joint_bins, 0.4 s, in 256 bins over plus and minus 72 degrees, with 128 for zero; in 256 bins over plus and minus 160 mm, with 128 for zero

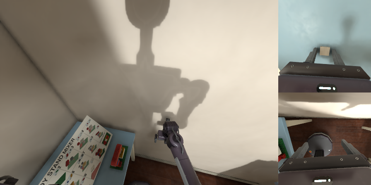R joints -4 1 -15 97 6 -93 9, 421 -139 147, 0 0 -100, 0 -100 0, 110. L joints -3 62 -122 91 36 -28 72, -112 349 14, 0 0 -100, 27 96 0, 49. Torso joints 915. Base. Camera 135 11 872, 73 7 -68, 10 -99 0

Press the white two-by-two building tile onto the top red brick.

128 128 128 128 128 128 128 255 128 128 128 128 128 128 128 43 128 128 128 128
